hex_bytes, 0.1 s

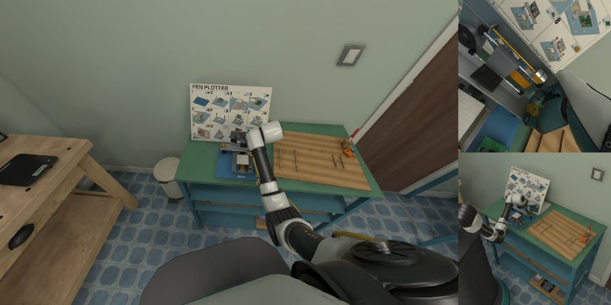R 169 579 535, 14 99 3, 2 -3 100, 14, tips 17 24 125, 15 63 127, 7 44 75, -10 42 67, -22 40 60. Base. Head -15 48. Camera 655, 0 76 65, 100 -1 0

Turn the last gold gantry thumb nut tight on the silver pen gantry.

800800800800800800D707BC81B7FF8467ED7FF800800800800800800800800800800800800800800
